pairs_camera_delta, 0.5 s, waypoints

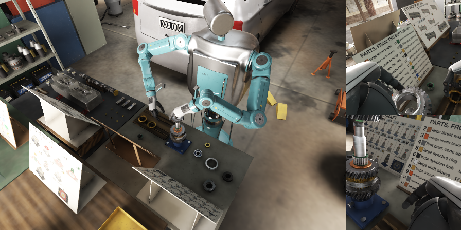R -76 3 1323, 50 70 51, -35 70 -63, 41, tips 15 8 124, 15 85 125, 7 44 74. L 27 2 1123, -15 30 94, 91 -33 25, 45, tips 15 -9 125, 15 -92 127, 6 -45 62. Base. Camera 1105, -4 -67 -74

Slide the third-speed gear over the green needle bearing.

R: position x=+0 y=+0 z=+0 thumb thumb_x=+0 thumb_y=+0 thumb_z=+0 index index_x=+0 index_y=+0 index_z=+0 middle middle_x=+0 middle_y=+0 middle_z=+0 | L: position x=+4 y=+46 z=+51 grip=-15 thumb thumb_x=+4 thumb_y=-41 thumb_z=-10 index index_x=+3 index_y=+41 index_z=-5 middle middle_x=+0 middle_y=+0 middle_z=+0 | base forward=+0 left=+0 turn_left=+0.0
